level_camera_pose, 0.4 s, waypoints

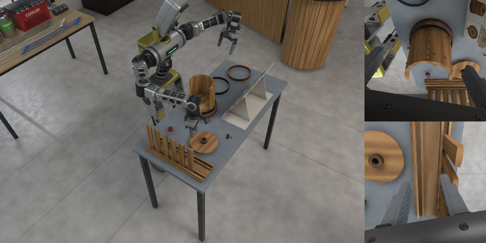R -9 1221 1068, -3 100 -4, -40 -5 -91, 40. L 216 1117 1692, -29 94 -19, 54 0 -84, 110. Base. Camera 1499, -4 73 69, 100 6 0
R498805517497600496460495409040 L554779673471594481554500416110 B500500500

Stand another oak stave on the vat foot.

R493813502496600495441494420040
